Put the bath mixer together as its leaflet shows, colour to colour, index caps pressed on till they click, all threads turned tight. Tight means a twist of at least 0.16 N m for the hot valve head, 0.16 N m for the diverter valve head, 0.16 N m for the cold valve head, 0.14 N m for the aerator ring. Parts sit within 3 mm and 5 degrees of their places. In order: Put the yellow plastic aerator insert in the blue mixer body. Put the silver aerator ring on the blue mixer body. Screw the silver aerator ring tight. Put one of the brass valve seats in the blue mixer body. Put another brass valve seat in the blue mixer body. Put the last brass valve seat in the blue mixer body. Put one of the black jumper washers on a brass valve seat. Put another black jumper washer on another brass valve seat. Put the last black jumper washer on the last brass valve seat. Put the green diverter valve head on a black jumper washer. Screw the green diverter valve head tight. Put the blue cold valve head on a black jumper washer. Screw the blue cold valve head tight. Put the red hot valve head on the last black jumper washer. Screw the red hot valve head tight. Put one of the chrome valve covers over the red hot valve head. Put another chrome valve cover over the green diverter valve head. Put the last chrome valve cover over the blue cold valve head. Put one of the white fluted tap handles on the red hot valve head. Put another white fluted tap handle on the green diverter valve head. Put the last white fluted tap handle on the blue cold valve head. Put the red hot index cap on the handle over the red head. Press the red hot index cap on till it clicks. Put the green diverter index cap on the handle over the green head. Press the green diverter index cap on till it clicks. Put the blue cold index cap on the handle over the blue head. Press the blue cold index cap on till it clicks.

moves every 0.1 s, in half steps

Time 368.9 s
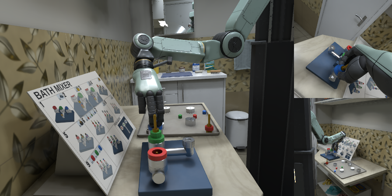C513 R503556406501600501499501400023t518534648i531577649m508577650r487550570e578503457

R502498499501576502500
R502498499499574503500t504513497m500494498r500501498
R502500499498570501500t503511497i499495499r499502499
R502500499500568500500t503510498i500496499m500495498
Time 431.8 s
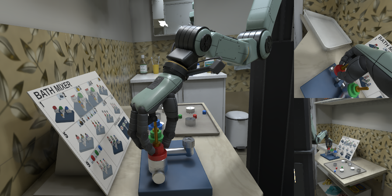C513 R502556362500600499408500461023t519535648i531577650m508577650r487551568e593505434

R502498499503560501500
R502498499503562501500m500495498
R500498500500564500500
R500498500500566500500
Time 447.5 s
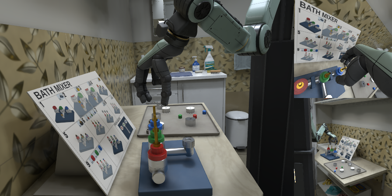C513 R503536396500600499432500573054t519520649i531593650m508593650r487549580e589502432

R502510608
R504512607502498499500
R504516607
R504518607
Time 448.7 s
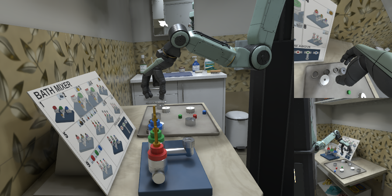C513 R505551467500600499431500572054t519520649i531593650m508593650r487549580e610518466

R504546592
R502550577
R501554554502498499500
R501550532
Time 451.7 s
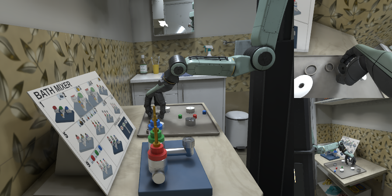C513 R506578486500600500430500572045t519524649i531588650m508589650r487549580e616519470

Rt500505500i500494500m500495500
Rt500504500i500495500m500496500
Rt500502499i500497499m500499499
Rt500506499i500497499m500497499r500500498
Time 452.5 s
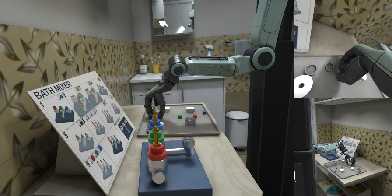C513 R506578486500600500430500572036t520528649i531583650m508583650r487549575e616519470

Rr500500497
Rr500501497
R504490498
R508476494i500494499r500501497
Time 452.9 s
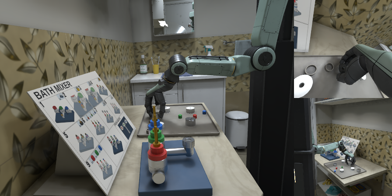C513 R507577486500600500430500572036t520527649i531583650m508583650r487550571e617519470

R515462479
R519450453r500501497
R520446430
R517446417
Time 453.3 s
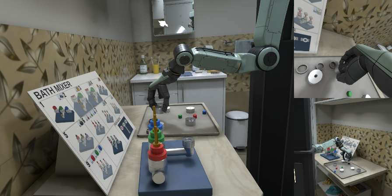C513 R511566474499600500430499572036t520527649i531582650m508583650r487551568e620520469

R513448408r500501499
R509450403
R504450403
R504452401
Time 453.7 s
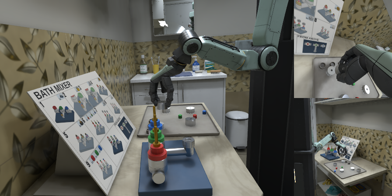C513 R512556456499600500431499572036t520527649i531582650m508583650r487552567e616519464

R502454402
R499456400
R498458399
R498460397
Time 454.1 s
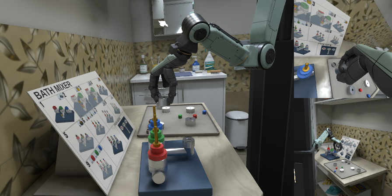C513 R513545431499600500431499572036t520527649i531582650m508583650r487552567e608516456

R496460399
R495460400499498498500
R492462399
R491466397
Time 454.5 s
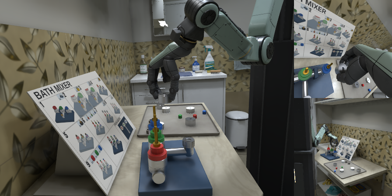C513 R511536408500600501430499572036t520527649i531582650m508583650r487552567e599510442

R489468398
R489470398
R487472397
R482476397
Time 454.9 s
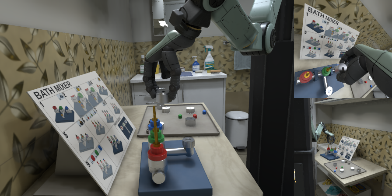C513 R509530385500600501430500572036t520528649i531582650m508583650r487552567e591500427

R479484400
R478494407
R479508420
R479526441
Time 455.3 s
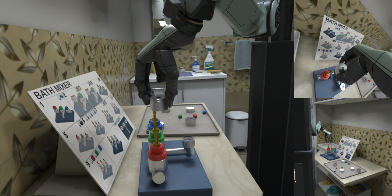C513 R504530366500600501430500572036t520527649i531582650m508583650r487552567e584486413

R482534462
R489532483
R494522496
R498512501
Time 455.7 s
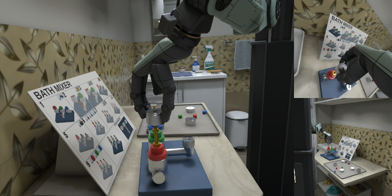C513 R502536362500600501430500571036t520528649i531582650m508583650r487552567e582481409

hold
R501502502
hold
hold
hold
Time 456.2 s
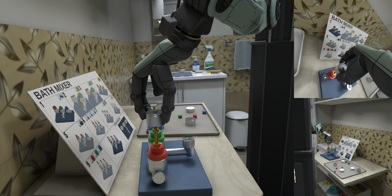C513 R502537362500600500430500571036t520528649i531582650m508583650r487552567e582481409

hold
R498502501
R496508500
R496520500
R498528501
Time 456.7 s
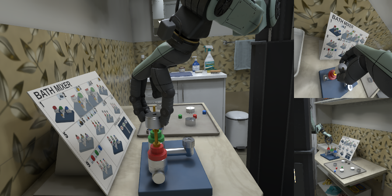C513 R501539362500600500430500571036t520527649i531582650m508583650r487552567e581481409

R501530502
R500524500
R500518500
R500512500
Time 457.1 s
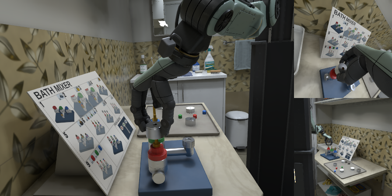C513 R501544362500600500430500571036t520527649i531582650m508583650r487552567e581480409

R500508500t502511498i498494499m500495498
R500508500
R500504500
hold
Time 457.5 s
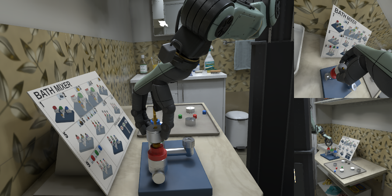C513 R501547362500600500430500571036t521527649i531582650m508583649r487552567e581480409

hold
R500514500
R500528500
R500532500
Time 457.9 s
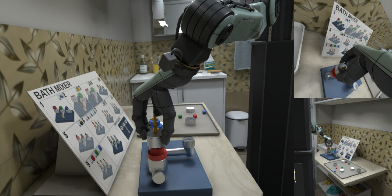C513 R501551362500600500430500571036t521527649i530582650m508583649r487552567e581480408

R500528500
R500520500
R500512500t500508498i499496499m500497499
Rt500503500i500499500m500499500
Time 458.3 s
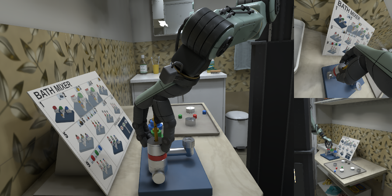C513 R501555362500600500430500571036t521527649i530583650m508583649r487552567e580478407

Rt500499500i500501500m500501500
hold
Rt500499500i500501500m500501500
Ri500501500m500501500
Rt500497500i500503500m500503500
Rt500494500i500508500m500507500r500499503
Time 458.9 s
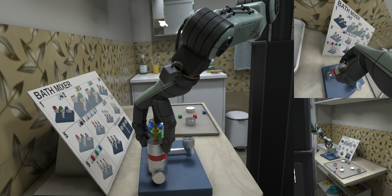C513 R501555362500600500430500571042t520525649i531585650m508585650r487552567e580478407

Rr500499506
Rt499498500m500504500r500499506
Rr500499507
Rr500499506
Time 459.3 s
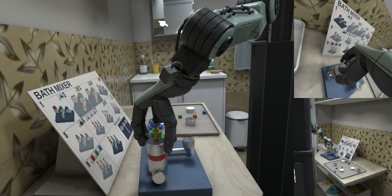C513 R501555362500600500430500571053t520520649i531592650m508592650r487550575e580478407

Rr500499505
hold
Rr500499501
hold
hold
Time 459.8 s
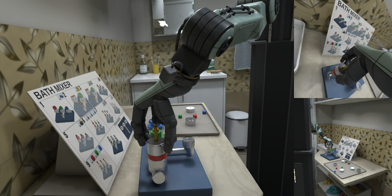C513 R501555362500600500430500571052t520520649i531592650m508592650r487548580e580478407

R501480502
R500458504500498500500t500499500m500501500
R501450517500496500500
R504446529500496500500
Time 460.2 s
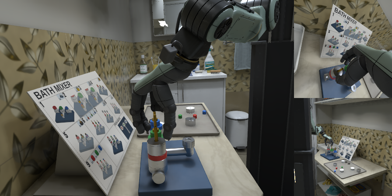C513 R501546365500600500429500570053t520520649i531592650m508592650r487548580e582483410

R504450540500496500500
R504460555
R507470569502496499500
R507476584502496499500
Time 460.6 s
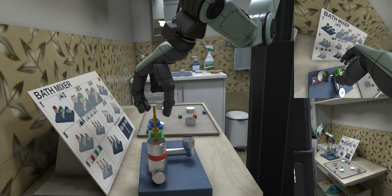C513 R502538375500600500427500568054t520520649i531592650m508593650r487548580e586493420

R508482596502496499500
R507490603502494499500
R508496605
R509500607502496499500
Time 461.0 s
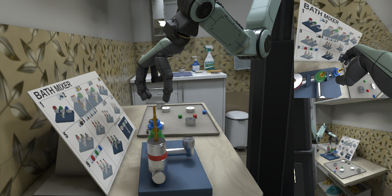C513 R504535401500600500424500565054t520520649i531592650m508593650r487548580e592504434

R510502605502494499500
R509504603500494500500
R508506605500496500500
R508510605502496499500
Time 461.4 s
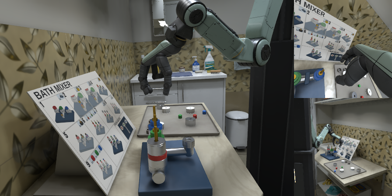C513 R506536424500600499421500562054t520520649i531592650m508593650r487548580e599512449

R509510603502496499500
R509510603502496499500
R507512603502496499500
R510514605501496502500
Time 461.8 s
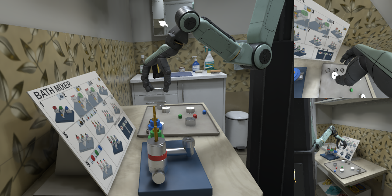C513 R508538444501600500419501559054t520520649i531592650m508593650r487548580e607516460

R509514603501496502500
R509516603502494499500
R507518603502494499500
R509518603501496502500
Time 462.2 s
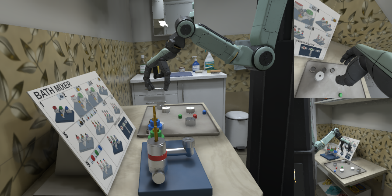C513 R510542471501600500417501555054t520520649i531592650m508593650r487548580e614519467

R508518601501496502500
R509522603503496501500
R509522603503496501500
R508526601500496500500
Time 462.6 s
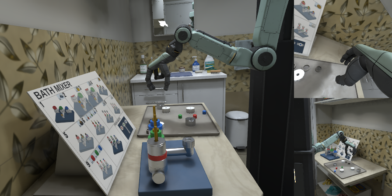C513 R511546491500600500415500552054t520520649i531592650m508593650r487548580e619520472

R507528599500496500500
R507530599503496501500
R507532599503496501500
R508536595503496501500
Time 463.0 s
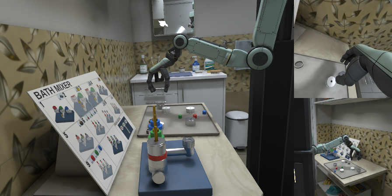C513 R513554516500600500413501549054t520520649i531592650m508593650r487548580e619520476

R508542586501496502500
R507548569500496500500
R504550546502496499500
R500542526503496501500
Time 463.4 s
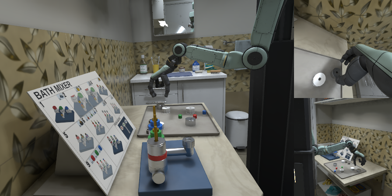C513 R514564529501600499411501546054t520520649i531592650m508593650r487548580e618519479

R499532509503496501500
R500518500
R501508497
hold
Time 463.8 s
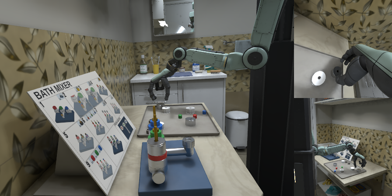C513 R514568530500600500410500544054t520520649i531592650m508593650r487548580e618519479

R500500500
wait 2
R500516500
R500530500
R500536500
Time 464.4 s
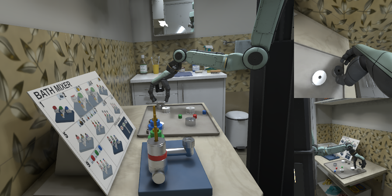C513 R514571530500600500410500544054t520520649i531592650m508593650r487548580e618519479

R500534500
R502528499
R502518499
R500508500
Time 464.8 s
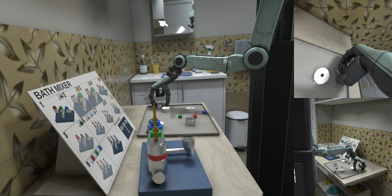C513 R514577530500600500410500544054t520520649i531592650m508593650r487548580e619519479

hold
hold
Rt500502500i500497500m500498500
Rt500506500i500494500m500495500
R500502500t500509500i500494500m500492500
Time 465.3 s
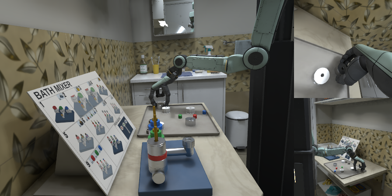C513 R514578530500600500410500544046t520523649i531588650m508589650r487548580e619519479

Rt500505500i500493500m500495500
Rt500504500i500494500m500495500
Rt500501500i500498500m500499500
Rt500505499i500498499m500499500r500500499
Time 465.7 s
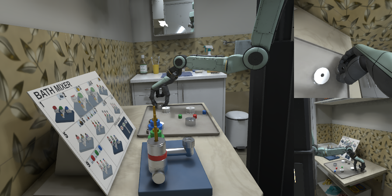C513 R514578530500600500410500544039t520526649i531584651m508585650r487548580e619519479

Rt501509498i499497499m500498499r500500496
Rm500497499
Rt501509499i499494499m500495499r500500496
Rr500500497
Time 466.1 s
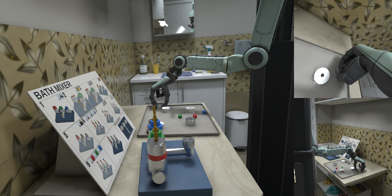C513 R514578530500600500410500544036t520528649i530584650m508584650r487548575e619519479

Rr500500497
Rt501510498r500501497
R500496500t500507498i500496499m500497499r500501497
R500482500r500501497
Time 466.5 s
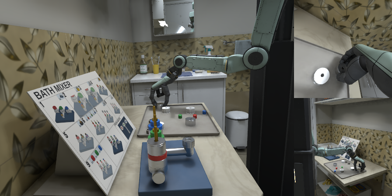C513 R514577530500600500410500544036t519528649i531583650m508584650r487549571e619519479

R501464497r500501497
R500440489t501508499
R498424479r500502499
R495418458
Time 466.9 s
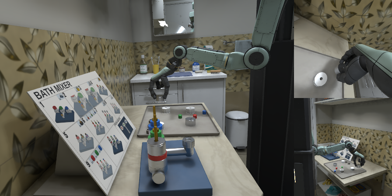C513 R514563527500600501410499545036t519528649i531583650m508584650r487551568e619519479

R495424437t501510498i499495499m500496499r499501499
R493436418t501511498i499494499
R491448408
R492458404
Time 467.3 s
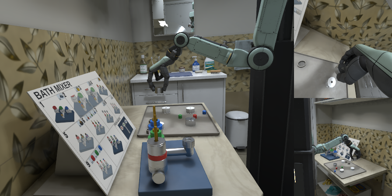C513 R513551511500600501411499545036t519528649i531583650m508584650r486552567e620520475

R492464399m500495499
R491470397
R490474395
R490478395
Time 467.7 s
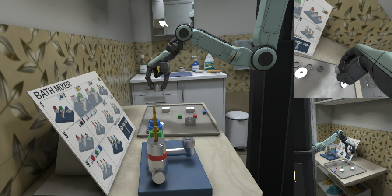C513 R511544488500600501411499545036t519528649i531583650m508584650r486552567e619520472

R490480395
R491482397
R491484397
R490486395
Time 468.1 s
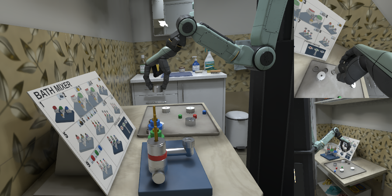C513 R509539462500600501411499545036t519528649i531583650m508584650r486552567e615519468

R490486395
R490488395
R490490395
R490490395
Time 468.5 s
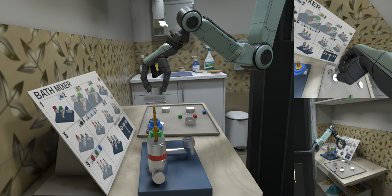C513 R507537439500600501411499545036t519528649i531583650m508584650r486552567e608517460

R492490395
R492492395
R490494395
R490494395
